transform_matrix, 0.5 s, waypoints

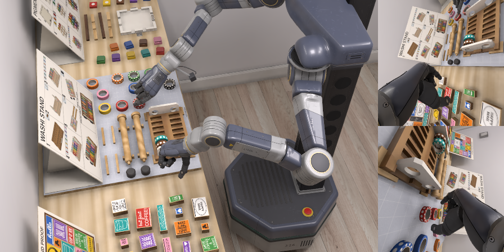R 598 -41 69, 64 -25 -73, 40 91 4, 41, tips 15 8 125, 15 85 126, 6 43 74, -10 40 66, -21 39 59. L 521 369 161, 22 26 -94, -75 66 0, 34, tips 15 -13 124, 15 -80 126, 6 -44 74, -10 -40 66, -21 -39 60. Base. Camera 567 1299 1476, -7 -64 -77, -99 13 -2
right matrix: -0.658 0.402 0.636 0.598 0.321 0.914 -0.246 -0.041 -0.681 0.043 -0.731 0.069; gripper: 0.041; thumb: 0.015 0.008 0.125; index: 0.015 0.085 0.126; middle: 0.006 0.043 0.074; ring: -0.010 0.040 0.066; little: -0.021 0.039 0.059
left matrix: -0.619 -0.753 0.223 0.521 -0.708 0.658 0.258 0.369 -0.341 0.001 -0.940 0.161; gripper: 0.034; thumb: 0.015 -0.013 0.124; index: 0.015 -0.080 0.126; middle: 0.006 -0.044 0.074; ring: -0.010 -0.040 0.066; little: -0.021 -0.039 0.060
base: 0.000 0.000 0.000

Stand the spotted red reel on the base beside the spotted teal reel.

right matrix: -0.641 0.361 0.677 0.600 0.246 0.933 -0.264 -0.049 -0.727 -0.002 -0.687 0.047; ring: -0.010 0.040 0.065
left matrix: -0.619 -0.753 0.223 0.521 -0.707 0.658 0.258 0.369 -0.341 0.002 -0.940 0.161; index: 0.015 -0.081 0.126; middle: 0.006 -0.043 0.074
